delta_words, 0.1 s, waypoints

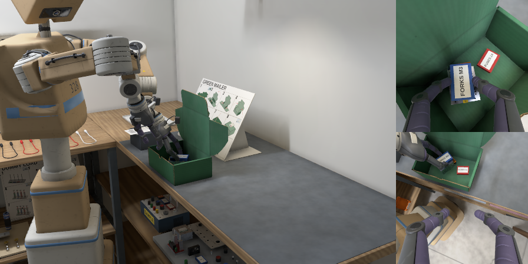R -166 477 1385, 20 92 33, 71 9 -70, 48, tips 0 -33 146, 0 32 146. L -91 607 1608, 49 87 -9, -18 0 -98, 39, tips 0 28 146, 0 -28 146. Base. Camera 659, -1 30 95, 100 2 0

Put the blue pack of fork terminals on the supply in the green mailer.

R right 0 open 1t500500500i500500500 L tipaway 0 open 14t500508500i500493500 B500500500
